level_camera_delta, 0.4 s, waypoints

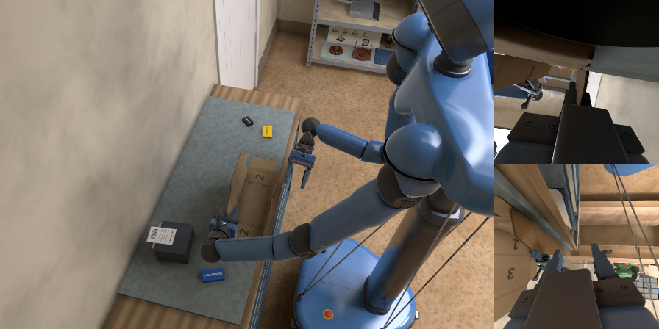R 185 1261 918, -28 61 -74, 96 19 -21, 56. L -49 1280 804, 27 34 90, -96 0 29, 6. Base. Camera 1336, 0 78 62, 100 0 0

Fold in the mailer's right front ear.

R500545547480511521500 L502507501499500500494 B500500500
